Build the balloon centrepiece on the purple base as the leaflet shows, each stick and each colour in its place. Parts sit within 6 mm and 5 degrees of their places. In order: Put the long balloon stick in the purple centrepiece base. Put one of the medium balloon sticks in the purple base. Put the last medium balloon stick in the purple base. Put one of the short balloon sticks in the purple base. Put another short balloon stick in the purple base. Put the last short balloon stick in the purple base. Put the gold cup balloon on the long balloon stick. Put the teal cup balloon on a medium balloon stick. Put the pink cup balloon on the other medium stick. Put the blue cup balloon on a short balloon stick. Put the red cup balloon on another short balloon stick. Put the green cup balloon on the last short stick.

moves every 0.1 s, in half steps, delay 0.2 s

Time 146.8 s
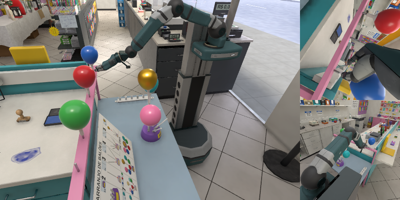C537 R419619487418543538458500409016t515525625i515568625m507544574e537537512

hold
hold
R488500504t500501500i500499500
R476500509500502500500
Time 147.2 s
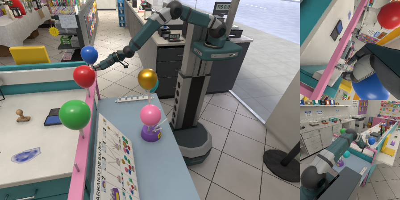C537 R417619488418542538458500409016t515525625i515568625m507544574e537537512

R472500511
R476498509500502500500
R488500504
hold
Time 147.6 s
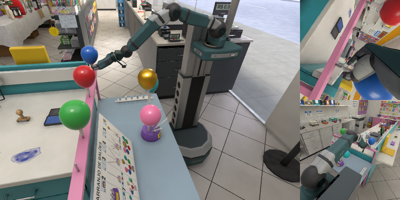C537 R413619490418542539457500410014t515526625i515567626m507544574e536541513

hold
Rt500506500i500495500
hold
Rt500506500i500494500
Rt500505500i501494500
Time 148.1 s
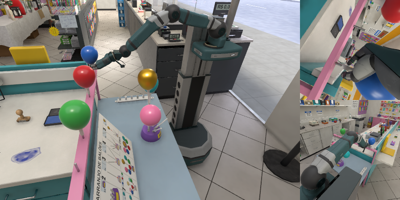C537 R411619490419542540456500410011t515528625i515565626m507544574e535542513

Rt500505500i501494500
Rt500505500i501494500
Rt500503499i500497499
Rt500504498i500496498m500500498
